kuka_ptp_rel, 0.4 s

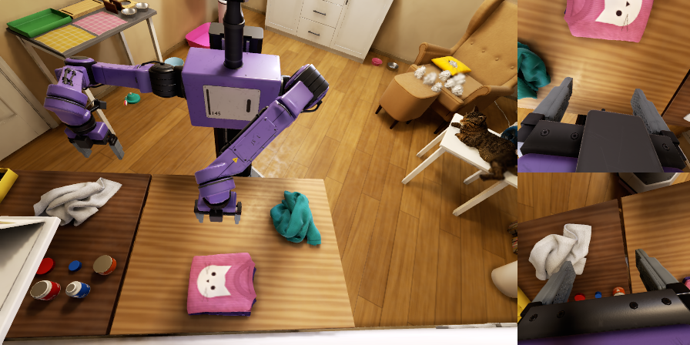R joints 107 99 95 128 -25 -139 83, 341 -404 244, 0 0 -100, 0 100 0, 94. L joints 133 -4 42 70 -4 -85 68, 543 -9 230, 0 0 -100, 0 -100 0, 94. Torso joints 668. Base. Camera 817 48 883, -56 8 -82, -1 100 10

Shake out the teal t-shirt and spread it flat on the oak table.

R: PTP_REL {A1 -0.01, A2 -0.03, A3 0.07, A4 0.08, A5 0.09, A6 -0.07, A7 0.17}
L: PTP_REL {A1 1.53, A2 2.63, A3 -0.70, A4 3.69, A5 -1.07, A6 1.57, A7 -1.16}
